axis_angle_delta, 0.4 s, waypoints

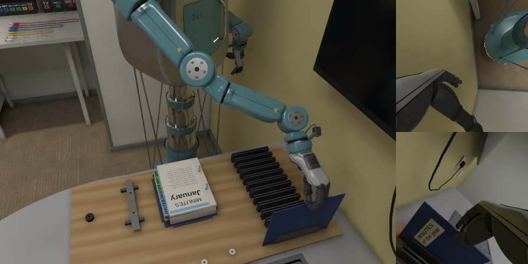R 669 -224 935, 20 -13 -97, 81 -54 24, 8, tips 15 36 124, 21 58 125, 4 58 125. L 15 318 888, -80 14 -59, -60 -29 74, 96, tips 15 12 123, 21 -106 124, 4 -106 125. Base. Camera 728 -795 1592, -47 59 -66, 77 63 2

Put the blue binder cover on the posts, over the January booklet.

right position: 0.0 0.0 -1.6; rotation: 0.91 0.20 -0.35 0.6; gripper: 0.8; thumb: 0.0 0.0 0.0; index: 0.0 0.1 0.1; middle: 0.0 0.0 0.0
left position: 0.0 0.0 0.0
base: 0.0 0.0 0.0
